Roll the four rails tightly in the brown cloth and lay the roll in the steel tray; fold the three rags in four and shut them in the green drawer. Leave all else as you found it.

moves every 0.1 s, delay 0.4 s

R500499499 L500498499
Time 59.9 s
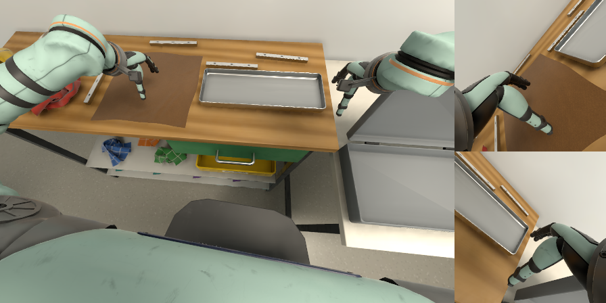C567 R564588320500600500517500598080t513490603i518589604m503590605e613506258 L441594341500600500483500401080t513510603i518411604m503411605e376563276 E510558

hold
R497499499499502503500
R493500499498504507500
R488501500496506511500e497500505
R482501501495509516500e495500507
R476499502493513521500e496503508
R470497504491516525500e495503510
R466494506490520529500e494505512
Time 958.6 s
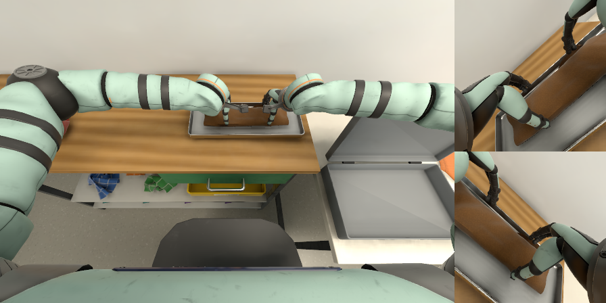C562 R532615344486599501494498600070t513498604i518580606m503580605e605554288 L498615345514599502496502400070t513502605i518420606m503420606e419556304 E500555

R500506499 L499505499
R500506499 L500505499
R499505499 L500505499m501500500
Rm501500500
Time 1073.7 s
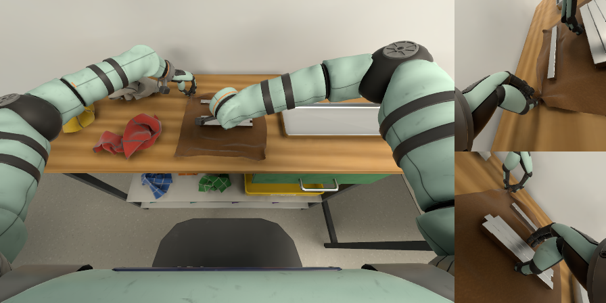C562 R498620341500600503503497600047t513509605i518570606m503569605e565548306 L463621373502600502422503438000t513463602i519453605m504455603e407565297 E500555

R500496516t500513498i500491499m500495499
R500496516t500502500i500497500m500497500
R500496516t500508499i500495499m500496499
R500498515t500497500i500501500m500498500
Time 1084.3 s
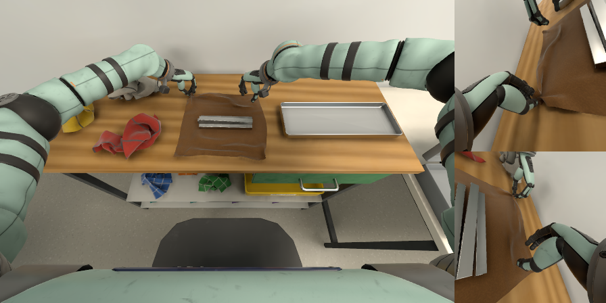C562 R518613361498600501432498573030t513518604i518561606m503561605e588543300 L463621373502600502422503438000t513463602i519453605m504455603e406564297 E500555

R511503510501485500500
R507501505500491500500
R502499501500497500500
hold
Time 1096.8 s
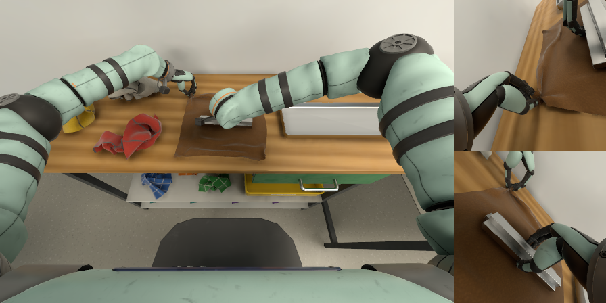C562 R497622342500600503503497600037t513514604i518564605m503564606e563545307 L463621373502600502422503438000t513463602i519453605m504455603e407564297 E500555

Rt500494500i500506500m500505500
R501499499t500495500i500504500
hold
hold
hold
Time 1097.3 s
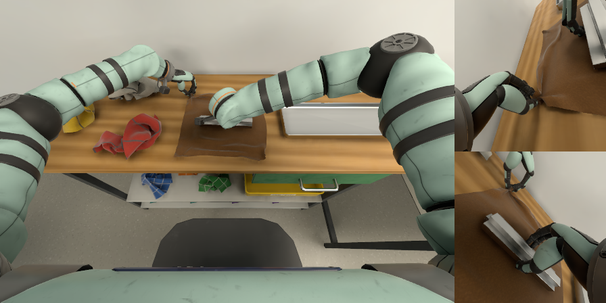C562 R497621342500600503503497600041t513513604i518566605m503567606e563545307 L463621373502600502422503438000t513463602i519453605m504455603e407564297 E500555

R501497499
R501493499
R500489499
R500487499
R501486498
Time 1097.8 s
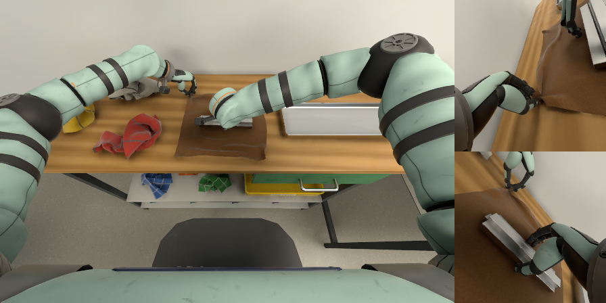C562 R497621342500600503503497600049t512508604i518570605m503571606e563545307 L463621373502600502422503438000t513463602i519453605m504455603e407564297 E500555

R501486498e501489500
R501487500500499500500t500501500i500499500m500499500
R506491505500493500500
R511494510500487500500
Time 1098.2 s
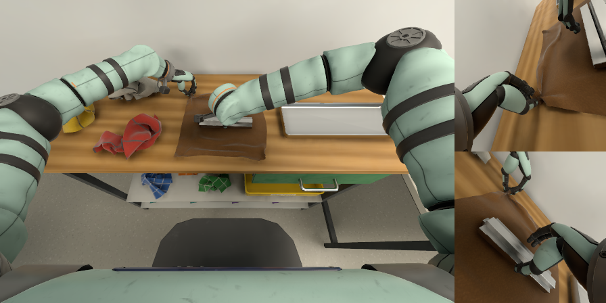C562 R497617342500600503503497600049t512508604i518570605m503571606e564542307 L463621373502600502422503438000t513463602i519453605m504455603e407564297 E500555

R514496513500485500500t500501500i500499500m500499500
R515496513500485500500t500502500i500498500m500498500
R514496513500485500500t500505500i500497500
R513496513500484501500t500502500m500498500
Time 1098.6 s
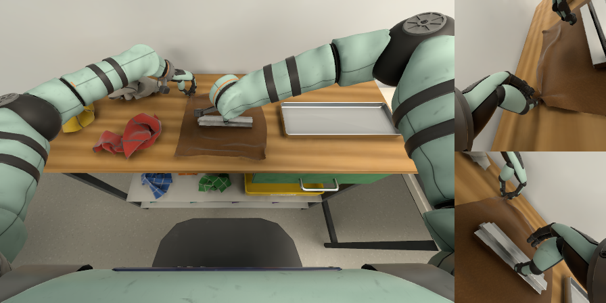C562 R499613343500600503496497600048t513509604i518569605m503570606e569539306 L464621373502600502422503438000t513463602i519453605m504455603e407564297 E500555

R513497512499484501500t500503500i500498500
R514496512500485500500t500507499i500495499m500496499
R514496513500485500500t500502500i500498500m500499500
R513497513500484500500t500506499i500496499m500497499
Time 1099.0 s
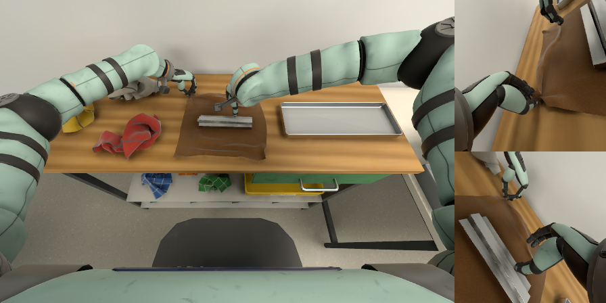C562 R504612349500600502473498596043t513512605i518567605m503568606e578539304 L463621373502600502422503438000t513463602i519453605m504455603e406564297 E500555

R513500513500484500500t500498500i500501500m500499500
R513503512500483500500t500499500m501500500
R513504512500483500500i500501501m500499501
R512504513501483500500m500498500
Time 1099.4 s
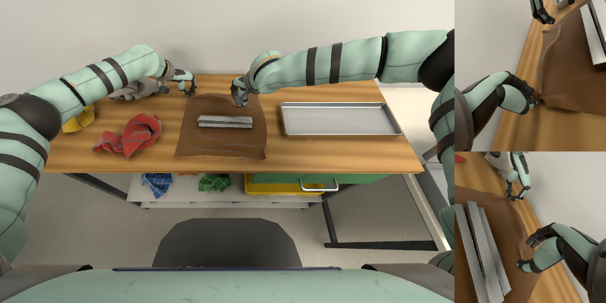C562 R509611355499600502453498588036t513516604i518564605m503566605e583539302 L463621373502600502422503438000t513463602i519453605m504455603e406564297 E500555

R512504513501482500500t500504500i500498500m500499500
R512504512500482500500t500501501m500498500
R512505512500482500500t500504500i500497500m500498500
R512505512501483500500t500499500i500499500
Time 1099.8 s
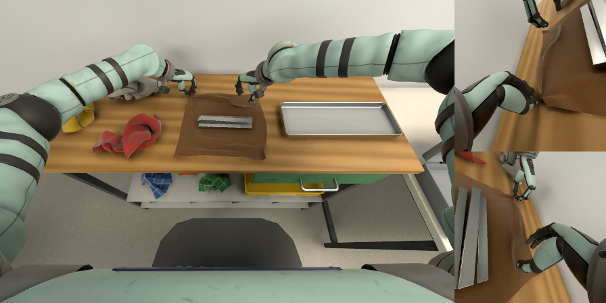C562 R516613362499600501430498572036t513515604i518564605m503565605e585541301 L463621373502600502422503438000t513463602i519453605m504455603e406564297 E500555

R512504512501483500500
R511504511501483500500t500499500
R506503505500490501500
R502500500500497500500
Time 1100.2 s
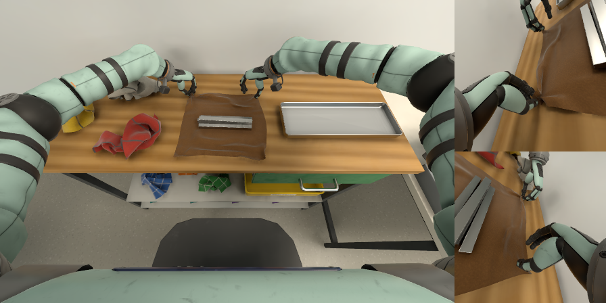C562 R521615368498600501414498550031t513518605i518562605m503562605e585553301 L463621373502600502422503438000t513463602i519453605m504455603e406564297 E500555

hold
hold
hold
hold
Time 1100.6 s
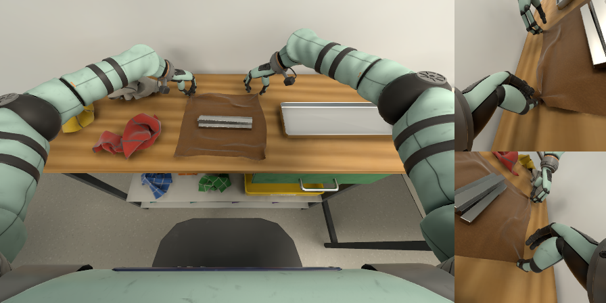C562 R525617372497600500406497534032t513517604i518562605m503562605e580558302 L463621373502600502422503437000t513463602i519453605m504455603e406564297 E500555

R495496494500508500500
R490494487500516500500e514482498
R488492484501518500500
R488492484500518500500t500501500
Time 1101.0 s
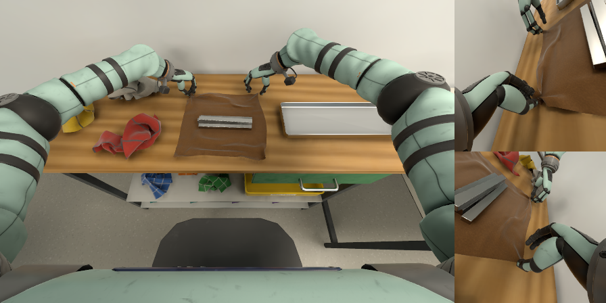C562 R525617372498600501406498533032t513517604i518562605m503562605e580558302 L463621373502600502422503438000t513463602i519453605m504455603e406564297 E500555

R488493484500518500500i500499500m500499500
R488493485500518500500i499500500
R488493485499518500500i500499500
R488493484499518500500
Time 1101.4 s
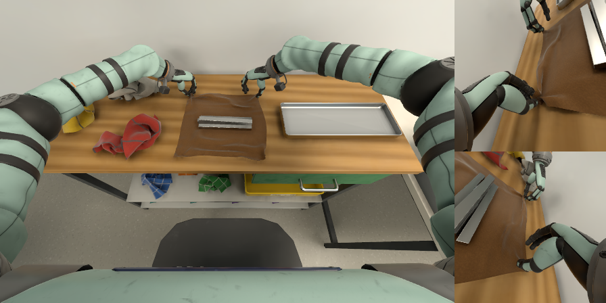C562 R520615367498600502417498556032t513517604i518562605m503562605e585548301 L463621373502600502422503438000t513463602i519453605m504455603e406564297 E500555

R488493484499518500500e487480502
R488493484500518500500
R488495486500517500500m500499500
R489499487500516500500m500499500
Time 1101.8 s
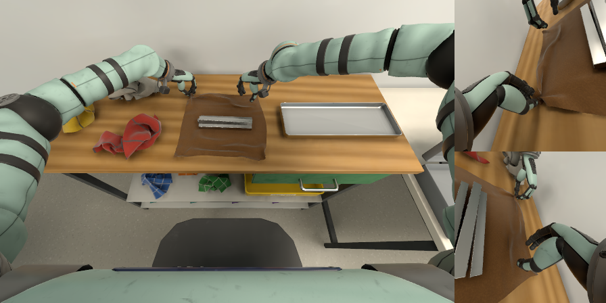C562 R515613361499600502433498574031t513518604i518561605m503561605e583537302 L463621373502600502422503438000t513463602i519453605m504455603e407564297 E500555

R489500487500515500500t500504500i500497500m500499500
R489500486500514500500t500501500i500499500
R489499487500514500500t500504500i500498500m500498500
R489499487500515500500t500499500i499500500m500499500
